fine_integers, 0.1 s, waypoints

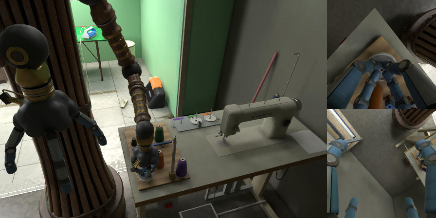R 679 -3 553, 0 0 -100, 0 100 0, 195, tips 0 -110 179, 109 0 179, 0 109 179, -109 0 179. L 465 317 57, 0 0 -100, -11 -99 0, 10, tips 0 14 179, 14 1 179, 0 -16 180, -16 0 178. Base. Camera 1165 37 1010, -71 37 -60, 45 89 3
67872,-256,55275,-4,-31393,32,19540,0,-10957,17893,10937,2,17900,0,10938,17899,-10937,2,17900,46539,31742,5743,31369,-1662,-19,989,0,1384,17943,1369,96,17937,-25,-1565,17985,-1622,5,17827,0,0,0

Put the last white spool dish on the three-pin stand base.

67862,-283,55278,-4,-31407,20,19540,0,-10955,17894,10935,2,17900,0,10935,17901,-10935,2,17900,45289,32953,12515,31384,-1655,95,0,0,300,17364,-124,-3,17044,-26,141,17073,-221,8,17027,20,38,-11
